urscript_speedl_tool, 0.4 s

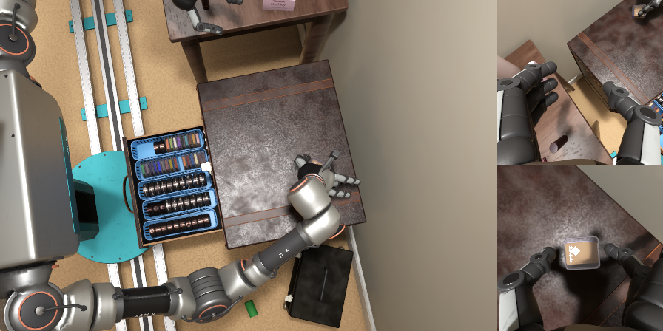R 193 1154 175, 27 87 42, 84 0 -54, 64, tips 0 -42 145, 23 103 129, 0 40 147, -23 103 129. L -60 951 514, 72 67 -19, -45 25 -86, 60, tips 0 40 145, 23 -38 147, 0 -38 147, -23 -38 147. Camera 1504, 0 99 15, 100 0 0

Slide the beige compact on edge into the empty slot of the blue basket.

speedl(in_tool([-0.035, 0.007, 0.018, 0.00, 0.00, 0.00]), a=5) # right
rq_move(125) # right
set_thumb([0.000, 0.000, 0.000]) # right
set_index([0.000, 0.000, 0.000]) # right
set_middle([0.000, 0.000, 0.000]) # right
set_ring([0.000, 0.000, 0.000]) # right
speedl(in_tool([0.000, 0.000, 0.000, 0.00, 0.00, 0.00]), a=5) # left
rq_move(134) # left
set_thumb([0.000, 0.000, 0.000]) # left
set_index([0.000, 0.000, 0.000]) # left
set_middle([0.000, 0.000, 0.000]) # left
set_ring([0.000, 0.000, 0.000]) # left
